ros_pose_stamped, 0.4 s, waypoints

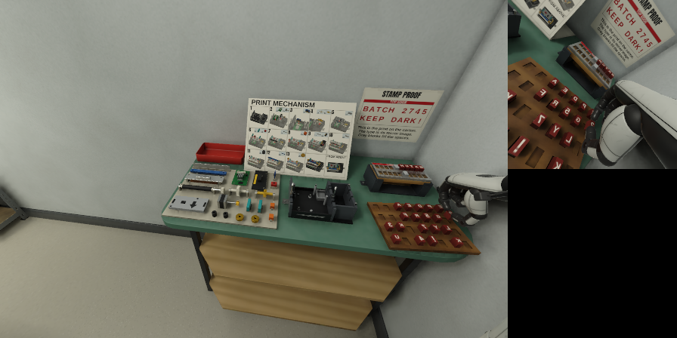R 600 -292 39, 3 -14 -99, 98 21 0, 4, tips 24 48 155, 25 84 157, 9 61 98, -14 57 88, -30 57 79. Base. Camera 25 179 535, 77 22 -60, 28 -96 0
pose: {position: {x: 0.6002, y: -0.2916, z: 0.0386}, orientation: {x: 0.627, y: 0.776, z: -0.043, w: 0.057}}
gripper: {position: 0.0040}
thumb: {thumb_x: 0.0245, thumb_y: 0.0475, thumb_z: 0.1547}
index: {index_x: 0.0253, index_y: 0.0842, index_z: 0.1566}
middle: {middle_x: 0.0092, middle_y: 0.0615, middle_z: 0.0983}
ring: {ring_x: -0.0137, ring_y: 0.0570, ring_z: 0.0882}
little: {little_x: -0.0298, little_y: 0.0569, little_z: 0.0789}
base: {forward: 0.0000, left: 0.0000, turn_left: 0.000}

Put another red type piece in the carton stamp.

pose: {position: {x: 0.6435, y: -0.2527, z: 0.1075}, orientation: {x: 0.634, y: 0.770, z: -0.046, w: 0.055}}
gripper: {position: 0.0000}
thumb: {thumb_x: 0.0251, thumb_y: 0.0511, thumb_z: 0.1531}
index: {index_x: 0.0256, index_y: 0.0794, index_z: 0.1546}
middle: {middle_x: 0.0092, middle_y: 0.0615, middle_z: 0.0917}
ring: {ring_x: -0.0141, ring_y: 0.0582, ring_z: 0.0817}
little: {little_x: -0.0298, little_y: 0.0586, little_z: 0.0739}
